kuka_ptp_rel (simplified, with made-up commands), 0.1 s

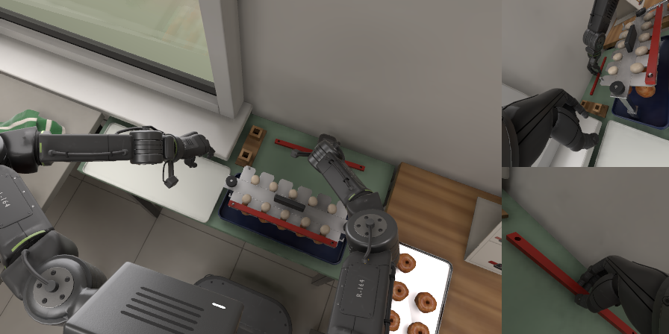R joints 69 7 -116 44 57 -33 67, 645 -69 773, -5 0 -100, 100 4 -5, 10, tips 12 28 104, 21 50 105, 5 51 105, -8 34 50, -18 33 45. L joints 85 71 -109 127 51 -39 37, 436 203 946, 0 -1 -100, -82 58 -1, 18, tips 12 -18 104, 13 -61 105, 6 -37 62, -8 -34 56, -18 -33 50. Torso joints 781. Base. Camera 160 -64 1839, 32 15 -93, 38 -92 -2

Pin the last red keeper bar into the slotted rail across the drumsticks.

R: PTP_REL {A1 0.31, A2 0.38, A3 -0.05, A4 0.85, A5 -0.35, A6 -0.26, A7 0.50}
R: GRIP(0.0)
L: GRIP(18.0)
